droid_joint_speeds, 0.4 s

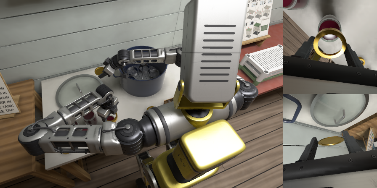R joints 84 -9 -90 61 -115 49 -152, 548 211 225, 44 50 -74, -76 65 -1, 64. L joints 81 71 -98 135 -104 81 104, 301 251 144, 0 0 -100, 63 -77 0, 73. Torso joints 411. Base. Camera -145 269 931, 54 -23 -81, -38 -93 2

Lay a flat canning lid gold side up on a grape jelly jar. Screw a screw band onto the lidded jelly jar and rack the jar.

[0.00, 0.00, 0.00, 0.00, 0.00, 0.00, 0.00, 0.45, 0.00, 0.00, 0.00, 0.00, 0.00, 0.00, 0.00, 0.41, 0.000, 0.000, 0.000, 0.129]
